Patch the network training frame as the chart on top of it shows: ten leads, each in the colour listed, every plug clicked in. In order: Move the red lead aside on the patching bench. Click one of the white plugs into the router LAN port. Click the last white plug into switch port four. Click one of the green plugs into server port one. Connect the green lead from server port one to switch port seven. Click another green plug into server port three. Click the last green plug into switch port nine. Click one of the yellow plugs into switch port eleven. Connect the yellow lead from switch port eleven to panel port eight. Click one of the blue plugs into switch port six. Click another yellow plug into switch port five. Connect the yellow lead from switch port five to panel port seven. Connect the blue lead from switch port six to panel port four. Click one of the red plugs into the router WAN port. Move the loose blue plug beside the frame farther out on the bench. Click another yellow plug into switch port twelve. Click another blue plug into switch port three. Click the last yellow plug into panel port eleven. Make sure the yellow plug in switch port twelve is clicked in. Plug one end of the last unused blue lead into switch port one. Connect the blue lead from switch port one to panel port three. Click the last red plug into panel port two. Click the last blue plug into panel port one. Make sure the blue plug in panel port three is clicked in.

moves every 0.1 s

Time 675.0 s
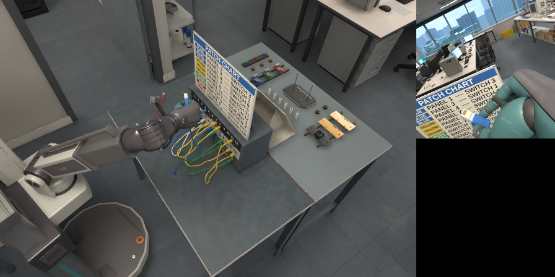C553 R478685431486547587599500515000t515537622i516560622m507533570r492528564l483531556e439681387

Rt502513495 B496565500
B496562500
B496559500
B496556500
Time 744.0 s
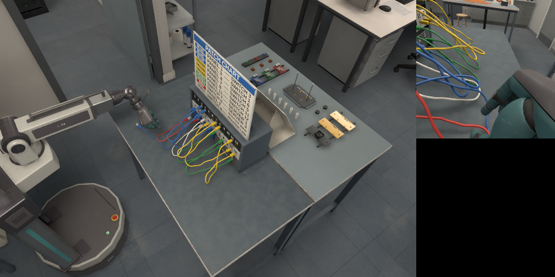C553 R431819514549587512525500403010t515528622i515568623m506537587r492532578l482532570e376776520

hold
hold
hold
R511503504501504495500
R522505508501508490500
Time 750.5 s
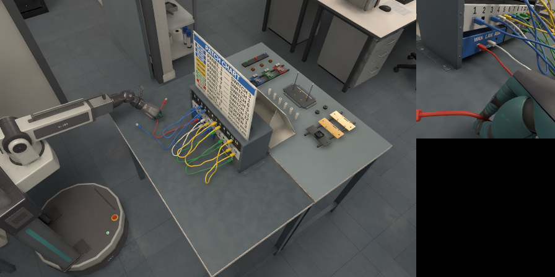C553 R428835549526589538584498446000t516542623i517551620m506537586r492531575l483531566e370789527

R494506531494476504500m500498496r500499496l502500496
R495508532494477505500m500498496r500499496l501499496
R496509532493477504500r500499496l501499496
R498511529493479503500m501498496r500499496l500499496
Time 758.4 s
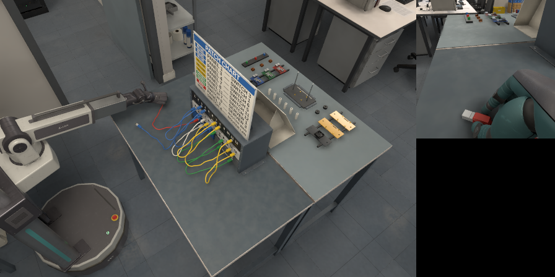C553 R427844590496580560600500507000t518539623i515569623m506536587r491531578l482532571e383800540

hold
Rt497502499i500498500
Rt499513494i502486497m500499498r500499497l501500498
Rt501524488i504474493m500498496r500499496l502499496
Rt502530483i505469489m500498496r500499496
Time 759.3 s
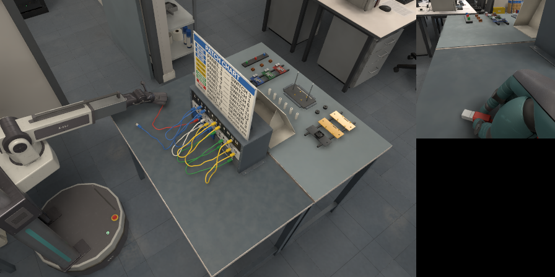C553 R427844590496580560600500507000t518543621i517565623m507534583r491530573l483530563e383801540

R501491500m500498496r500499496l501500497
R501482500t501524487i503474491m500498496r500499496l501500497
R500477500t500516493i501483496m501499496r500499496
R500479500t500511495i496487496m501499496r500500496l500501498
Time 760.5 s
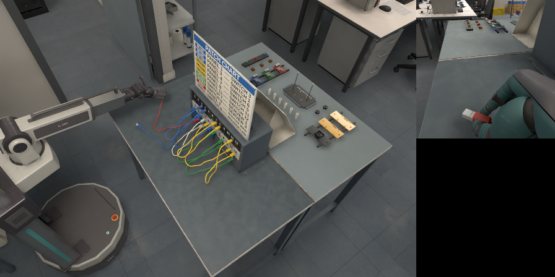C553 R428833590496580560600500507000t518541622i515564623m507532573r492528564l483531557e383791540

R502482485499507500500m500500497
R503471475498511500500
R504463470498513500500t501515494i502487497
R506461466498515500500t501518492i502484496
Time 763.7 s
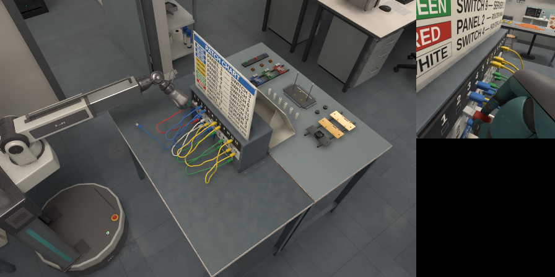C553 R477795529545586523558492419000t519541622i515565622m507532570r492528564l483531556e413758527

hold
hold
hold
hold
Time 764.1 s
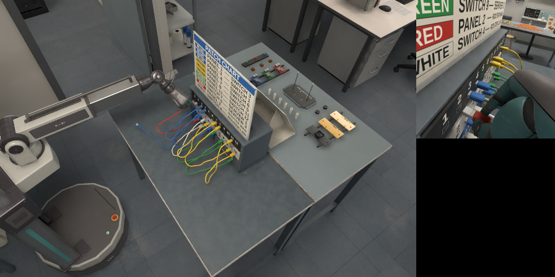C553 R477795529545586523557492419000t518541622i515565622m507532570r492528564l483531556e414758527

R502500500501497501500
R503500500502494501500
R503499500502492501500
R503499500501493501500
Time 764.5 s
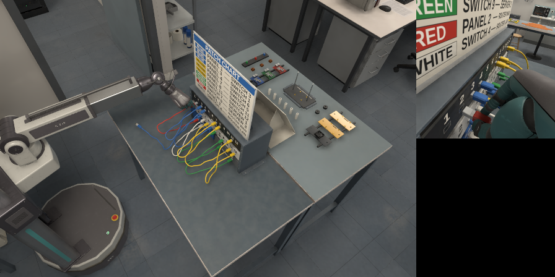C553 R478795529543586527562494422000t518541622i515565622m507532570r492528564l483531556e414757524

R503499501501496501500
R502499502
R501500502
R501502501
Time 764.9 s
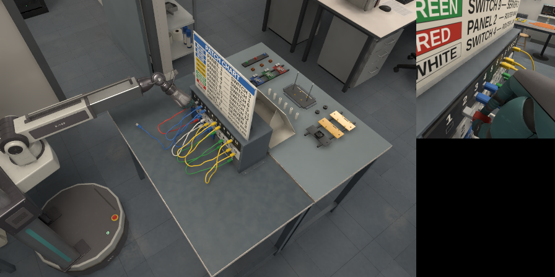C553 R478794530540587530566495425000t518541622i515565622m507532570r492528564l483531556e415757523

R502502500
R503502498
R502499499
R501497501
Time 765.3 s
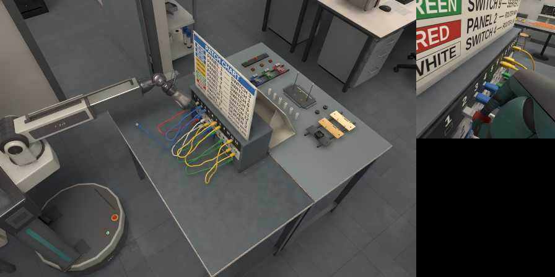C553 R479795529540587530566495425000t518541622i515565622m507532570r492528564l483531556e416757523

R500497503
R499498504
R500500503
R501503501t499512495i502486497
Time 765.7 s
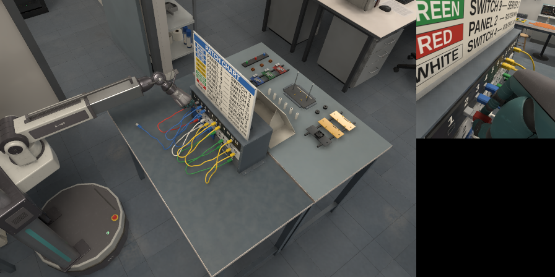C553 R479794530540587530566495425000t518541621i515565622m507532570r492528564l483531556e415756524

R502503500t500515493i503482495
R503502500t500518492i503479494
Rt501521490i504476493
R501499502t502524488i505473491
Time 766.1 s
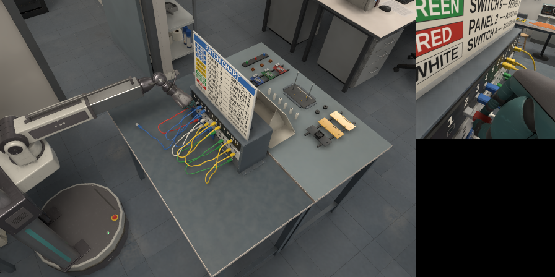C553 R480795530540587530566495425000t518542621i515565622m507532570r492528564l483531556e416757523

Rt500516493i503481495
Rt500518492i503479494
Rt500521490i504476493
Rt501523488i505473491
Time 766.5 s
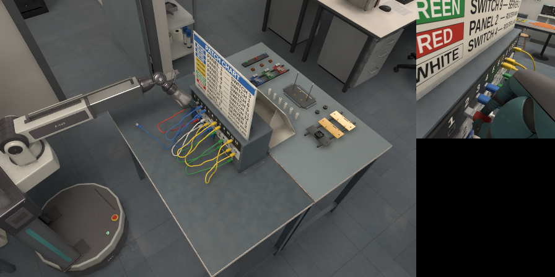C553 R479794530540587530566495425000t518542622i515565623m507532570r492528564l483531556e416757523

R501500501t502526486i506470489
hold
R502500501
hold
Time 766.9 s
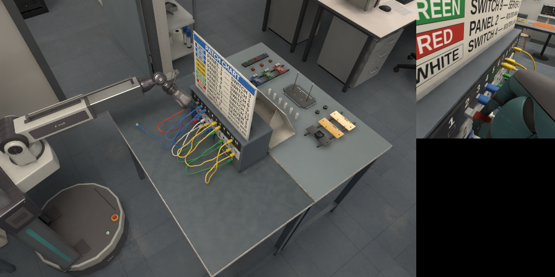C553 R480794530540587530566495425000t518542622i515564622m507532570r492528564l483531556e416757523

R502500502
R502500503
hold
R502501502
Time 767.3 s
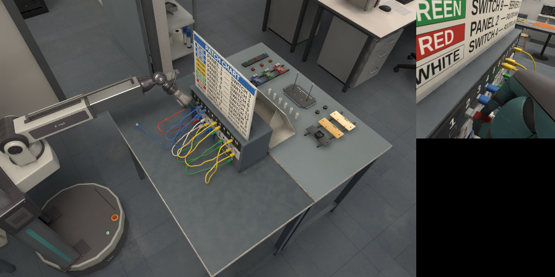C553 R480794530540587530566495425000t518542622i515564622m507532570r492528564l483531556e417757524

R503501502
hold
hold
hold
R502501502504506499500t504535478i508461482r500501499l500500501
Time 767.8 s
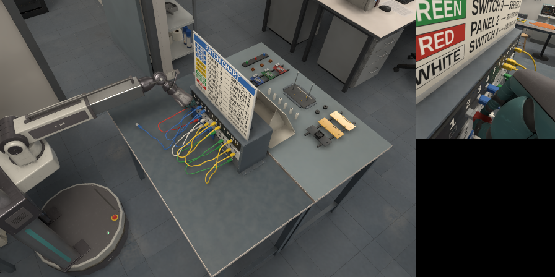C553 R480794530540587530566495425000t518542622i515564622m507532570r492528564l483531556e417757524

R501501501509512496500t504537475i509459479
R499502500514509486500t504538475i509458479
R499503499518503476500t505538474
R499504498520501471500t505536477i508461482r500500498
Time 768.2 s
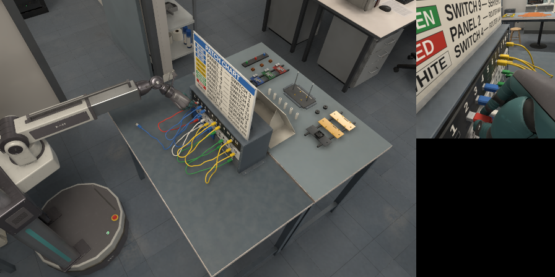C553 R480795531559570540557499418000t516542622i516564622m507532570r492529564l483531556e410764521

R499504499520501473500t504529483i506469487m500500499l501500499
R500502501513500484500t504521490i504477493r500499497l501500498
R502501503506501495500t504523489i504478494r500500498l501500500
R503500504504502500500t503519491i503483495
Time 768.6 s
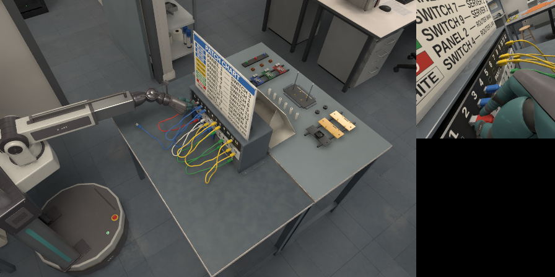C553 R481795531574543551556502417000t514543621i517562622m507532569r492528562l483531555e404775517

R503499506504502502500t504526487i503475491r499500500
R503499507503502503500t505530484i504471489m501500500l500500502
R503500508503502503500t506534480i503466485
R503502506503501502500t508535478i501465482
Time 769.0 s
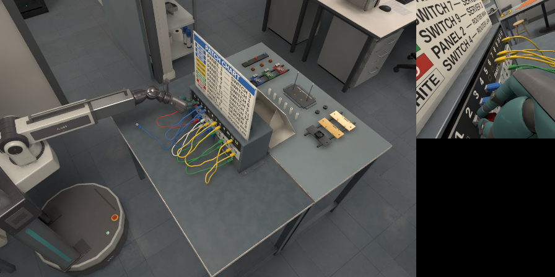C553 R481794532575543551553508415000t511547620i519561622m507533570r492528563l483531556e405773519

R505505504502501502500t511537475i505460478
R506505503502501502500t512538473i506458476
R507504503502500502500
R507503505
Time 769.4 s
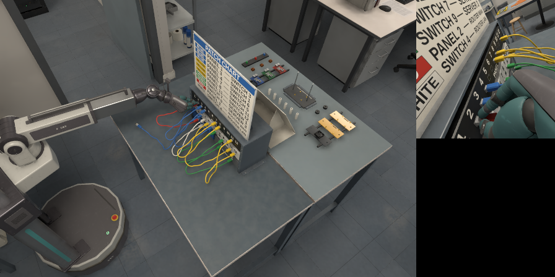C553 R481793532575542551551511415000t510547620i518560622m506533571r492528563l482531556e406773520

R506503507
R505504509
R505505511
R506505509
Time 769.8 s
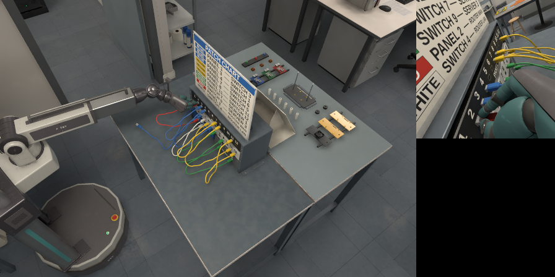C553 R482793533575543550550511414000t509548619i518562622m506533571r492528563l482531556e406772521

R507505506
hold
R507505506
hold
hold
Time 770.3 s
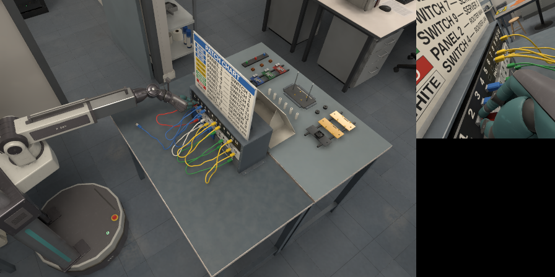C553 R482793533575543550551511414000t509548619i518562622m506533571r492528563l482531556e406772521

R504503503t512534477i506460479m501499501r500501501l501500502
R501501501t509516491i503475491m500500506r500501506l501501505
R501500500t506493501i500494499m500502512r499502512l500501511
R500501500t505485502i499502500m500502514l500501509
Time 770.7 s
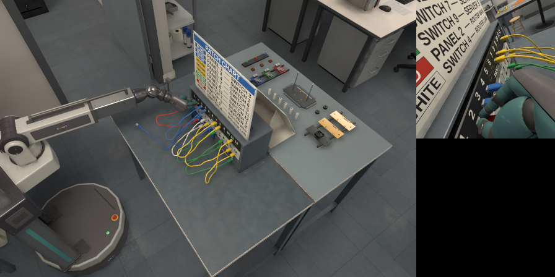C553 R482793532575543551551511415000t515545620i516560622m506534576r491530572l482531563e406772520

R499503499t503483502r500501507l500501506
R498504497499499501500t500488502i499504501r500501503l500501505
R496507492494497497500t500496501i498504501m500501503r500501502l500501505
R494509489490495494500m500501502l499502506
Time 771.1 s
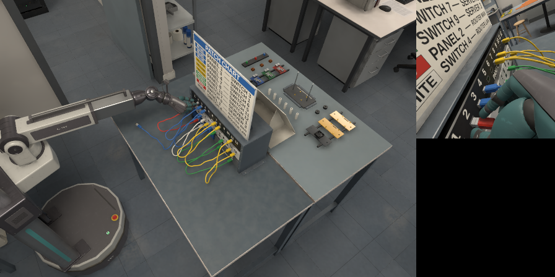C553 R480794530574543551555505416004t515531622i516563622m506536586r491531578l482532570e404773517

R495507493492496496500t500501500i498505501l500501504
R498502498497498499500i500501500l500500501
Ri500499500
Ri500498500
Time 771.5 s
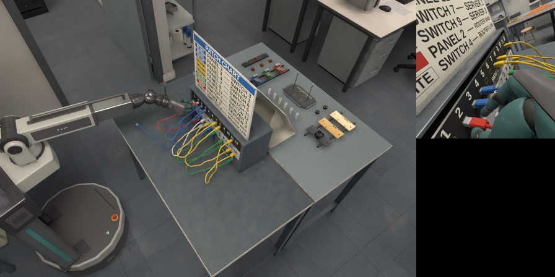C553 R479795529574544551557500418004t515531622i515565623m506536586r491532579l481532571e402776515

hold
Rl501500500
hold
hold
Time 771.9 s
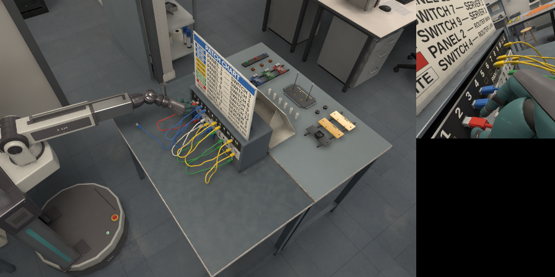C553 R479795529574544551557500418004t515531622i516564622m506536586r491532578l482532571e402776515

hold
hold
hold
hold
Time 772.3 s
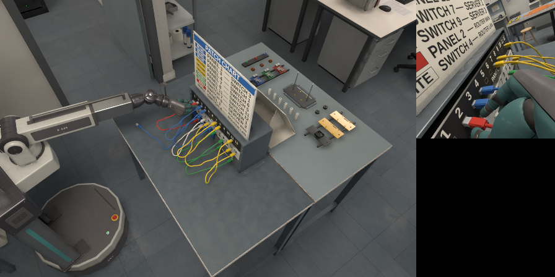C553 R479795529574544551557500418004t515531622i516564622m506536586r491532578l482532571e402776515

hold
R499501500500501500500
R498501499
R498500500500501500500
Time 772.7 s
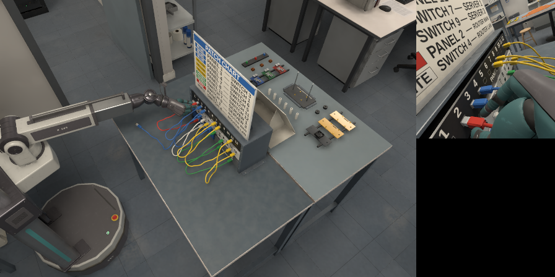C553 R478796528574544551556500417004t515531622i516564622m506536586r491532578l482532571e402776515

R500500500
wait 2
Rt500502500i500498500
Rt500505500i501495499
Rt500505500
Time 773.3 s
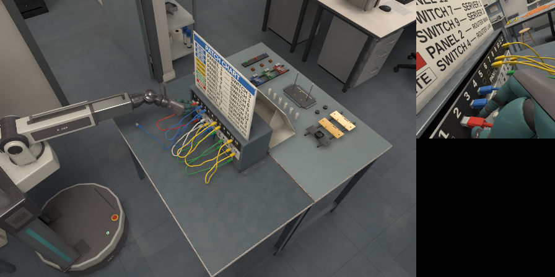C553 R479796528575544550556500417001t515533622i516562622m506536586r491532578l482532571e402776515

Rt500501500
Rt500505498i500498500
Rt502515494i502488497m500499497r500499496l501500497
Rt503524489i504478492m500498496l502499496
Rt503527487i504474490m500498496r500499496
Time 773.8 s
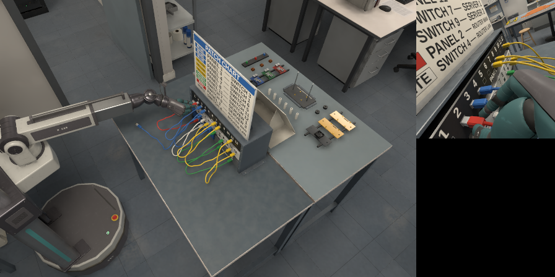C553 R479796528575544550556500417000t515536621i517560622m506535584r491531576l482532568e402776515

Rm500498496r500499496l502499496
Rm500498496r500499496l501499496
Rt503526488i503474489m501499496r500499496l501499496
Ri503473489m501499496r500499496l501500496
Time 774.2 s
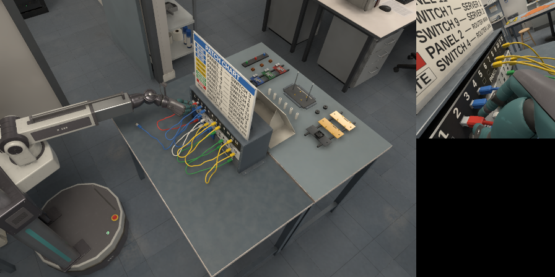C553 R479796528575544550556500417000t516537621i517560622m506533579r492530572l483530563e402776515

Rt503527487m500499496r500499496l501500496
Rm500499496r500499496
Rm500499496r500499496l500500498
Rt504529486i505471488m500500496r500500496l500501498
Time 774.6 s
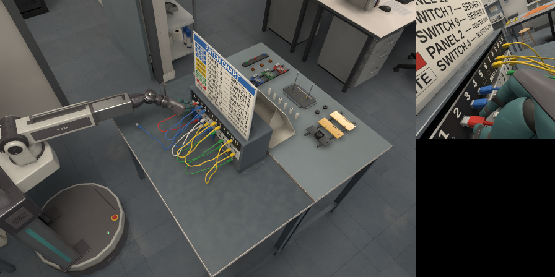C553 R479796529575543550556500417000t515537621i516560622m507532574r492529568l483530559e402776515

R501500501501501501500t507539475i509459477r500500496
R502499501502501501500t507541474i509458476m500501498
R502499503503501501500t507541473i509457475m500500498r500500497
R502500504503501502500m500500498
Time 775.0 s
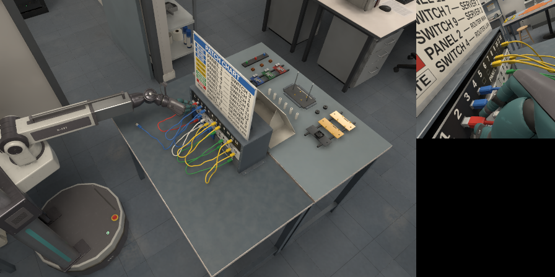C553 R479795529575543550555503416000t514538621i516560622m507532571r492529565l483531557e402775516

R503501504502501502500
R504501503501501501500
R505501503502501501500
R506500503
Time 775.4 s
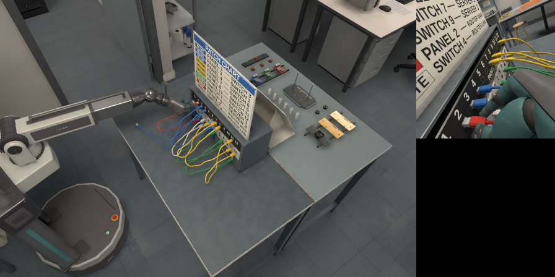C553 R479795529575543550553507415000t512539621i516561622m507532570r492529564l483531557e403774516

R505500504501500501500
R504500505
R504501506
R503501507
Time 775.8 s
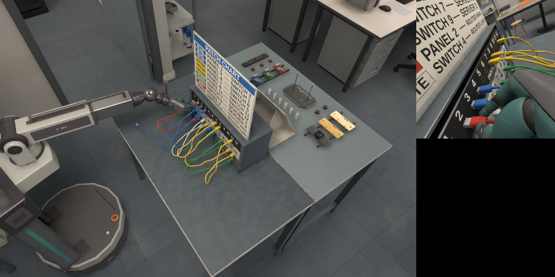C553 R479795529575543550552508415000t512540620i516562622m507532570r492529564l483531557e403774517

R504502506
R505502504
R505501504
hold
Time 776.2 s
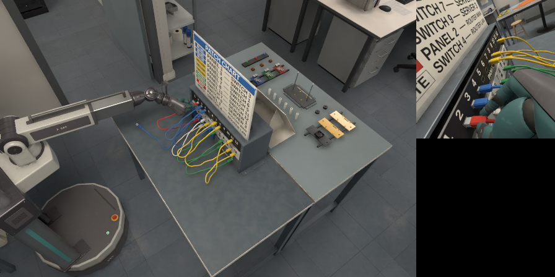C553 R479795529575543550552508415000t512541620i516562622m507532570r492529564l483531557e404774517

hold
R506501504
R506501504501500500500
R505501506502501501500
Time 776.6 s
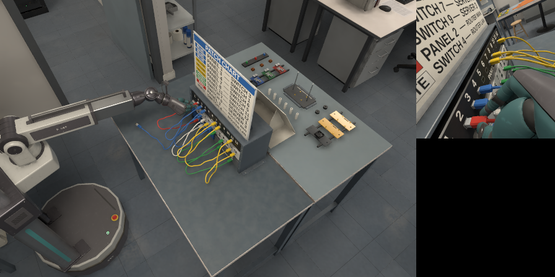C553 R480795529575543550552509415000t511541620i516562622m507532570r492529564l483531557e404774517

R504500508502501501500
R504501509502500501500
R503502510502500501500
R505503508
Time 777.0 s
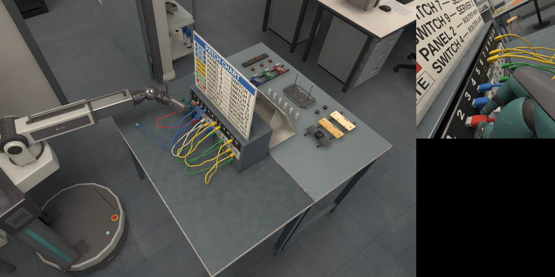C553 R479795530575543550550512414000t511543619i515564622m507532570r492529564l483531557e404773518

R507503505
R508502503
R509502502
R508501504
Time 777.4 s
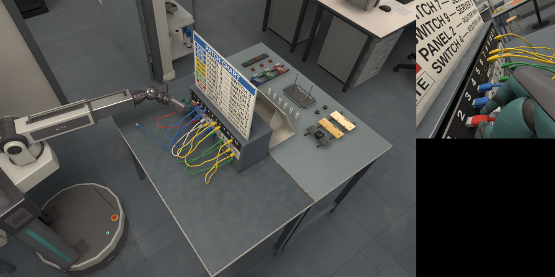C553 R480795530575543550550512414000t510543619i516564622m507532570r492529564l483531557e405773518

R506500507
R504501509
R504503510
R505503507
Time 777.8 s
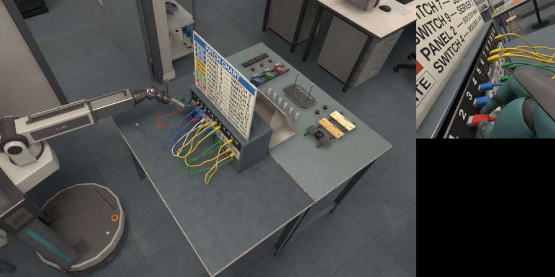C553 R480795531575543549549512414000t511544619i515565623m507532570r492529564l483531557e405773519

R506502504
R506502503t510535476i510451473l501500500
hold
hold
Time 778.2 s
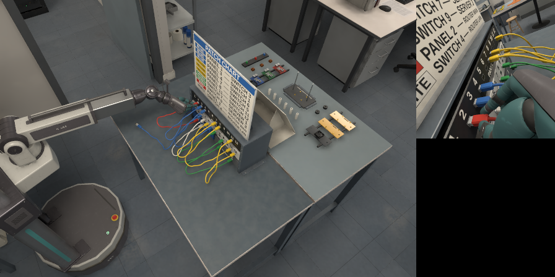C553 R480795530575543550550512414000t510544619i516565623m507532570r492529564l483531556e405773519

hold
R506502504
R508502503
R507501505
R506501507
R505502509
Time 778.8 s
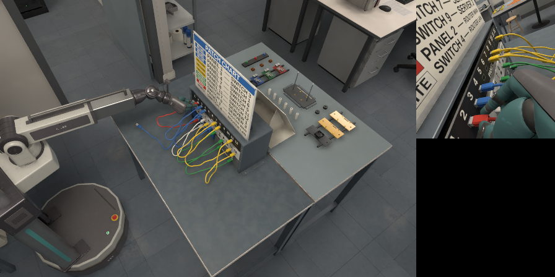C553 R480794531575543550549513414000t510544619i516565623m507532570r492529564l483531556e405773519

R504503509
R504504507
R506504504
R508503502
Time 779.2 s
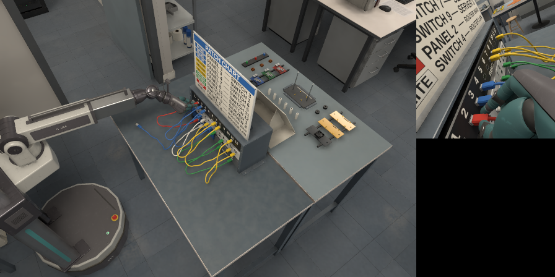C553 R481795531575543550549512414000t510544619i516565623m507532570r492529564l483531556e405773520

R509502502
R507501504
R506500507
R504501508
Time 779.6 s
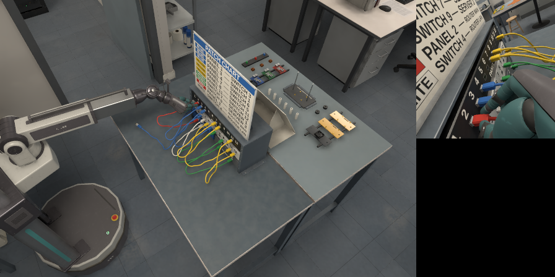C553 R481794531575543550549513414000t510545619i516565623m507532570r492529564l483531556e406773519

R504503509
R505503507
R506503504
R507503504
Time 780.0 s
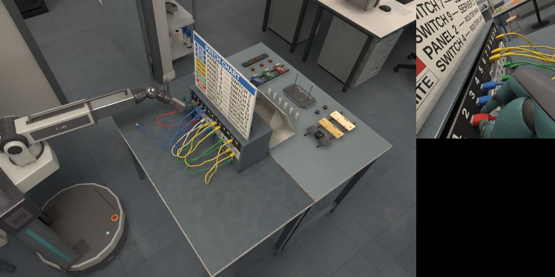C553 R481795531575543549549512414000t510545619i516566623m507532570r492529564l483531556e406773520

hold
hold
R505503501495496497500
R503503497490493494500
